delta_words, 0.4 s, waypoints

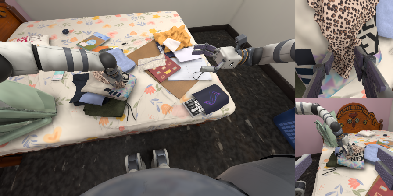R 206 288 337, -100 7 3, 4 10 99, 120. L -186 486 371, -14 94 32, 58 -18 79, 43. Camera 593, 0 89 46, 100 0 0

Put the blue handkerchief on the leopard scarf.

R right 0 L up 10 away 1 tipaway 0 open 25
